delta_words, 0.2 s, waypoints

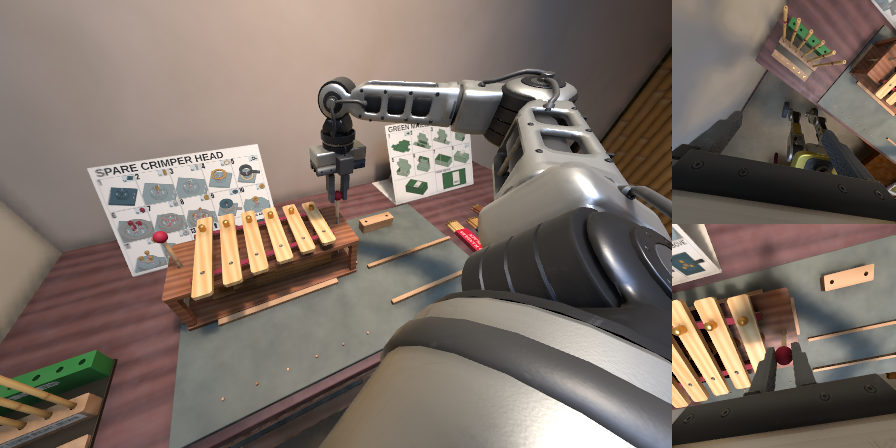R 4 296 457, 0 100 1, 92 0 40, 21. L -440 68 -63, 0 100 0, 70 0 72, 110. Base. Head -46 40. Camera 522, 0 64 76, 100 0 0

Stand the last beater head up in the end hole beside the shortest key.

R right 1 down 2 tipaway 0 open 17 L right 0 B500500500 E500500
